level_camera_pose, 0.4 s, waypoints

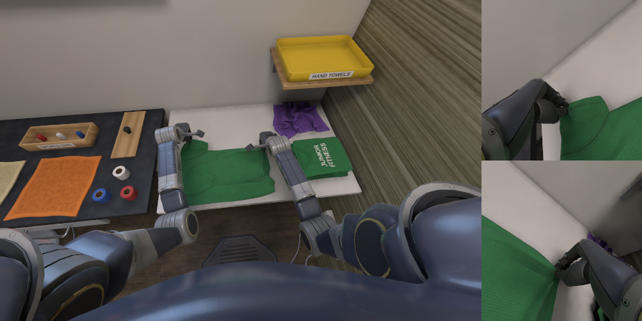R 107 705 477, -1 100 9, -10 -9 99, 0, tips 15 39 124, 22 51 126, 6 51 126, -13 47 121, -27 49 109. L -247 667 496, -2 100 9, 11 9 -99, 0, tips 15 -42 125, 23 -53 126, 3 -48 126, -13 -47 122, -28 -49 110. Base. Head -6 60. Camera 1536, 0 87 50, 100 0 0
R527676369499600509490491599000t500500500i500500500m500500500r500500500l500500500 L438667374498600509511509401000t500500500i500500500m500500500r500500500l500500500 B500500500 E500500

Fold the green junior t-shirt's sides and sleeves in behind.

R527674366498599515490485598000t506544473i495472485m499486492 L441659364499600509511509401001t506456471i495529485m502514491
